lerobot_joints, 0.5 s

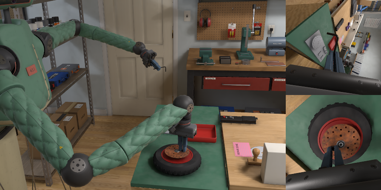R joints 50 27 -48 89 -127 106 157, 847 -155 83, 0 0 -100, -91 41 0, 8. L joints -8 91 -6 110 -42 26 23, 717 530 252, 63 -60 -48, 28 -40 87, 4. Torso joints 812. Base. Camera 798 -1341 809, -9 93 -37, 100 9 -4
{"right_j1.pos": 49.8, "right_j2.pos": 27.5, "right_j3.pos": -48.4, "right_j4.pos": 89.1, "right_j5.pos": -127.2, "right_j6.pos": 105.7, "right_j7.pos": 157.2, "right_grip.pos": 7, "left_j1.pos": -8.5, "left_j2.pos": 91.1, "left_j3.pos": -6.0, "left_j4.pos": 109.5, "left_j5.pos": -41.6, "left_j6.pos": 26.1, "left_j7.pos": 23.3, "left_grip.pos": 4, "t1.pos": 811.6, "forward.pos": 0.0, "left.pos": 0.0, "turn_left.pos": 0.0}

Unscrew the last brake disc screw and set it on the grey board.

{"right_j1.pos": 55.8, "right_j2.pos": 31.3, "right_j3.pos": -58.5, "right_j4.pos": 89.2, "right_j5.pos": -119.9, "right_j6.pos": 99.6, "right_j7.pos": 100.1, "right_grip.pos": 0, "left_j1.pos": -8.6, "left_j2.pos": 90.8, "left_j3.pos": -5.7, "left_j4.pos": 109.4, "left_j5.pos": -42.0, "left_j6.pos": 26.4, "left_j7.pos": 23.5, "left_grip.pos": 0, "t1.pos": 811.5, "forward.pos": 0.1, "left.pos": 0.0, "turn_left.pos": 0.0}
